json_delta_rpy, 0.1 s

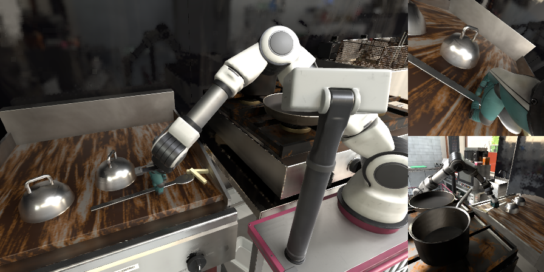R 586 477 -2, -1 4 -100, 99 10 0, 6, tips 17 31 107, 18 61 108, 7 44 74, -10 40 66. Camera -6 533 497, 83 -32 -46, -36 -93 -1

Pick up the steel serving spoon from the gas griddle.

{"arm": {"grip": 0.04, "thumb": {"thumb_x": 0.4, "thumb_y": -1.4, "thumb_z": -1.6}, "index": {"index_x": 0.6, "index_y": -0.5, "index_z": -1.5}, "ring": {"ring_x": 0.0, "ring_y": 0.0, "ring_z": -1.1}}}
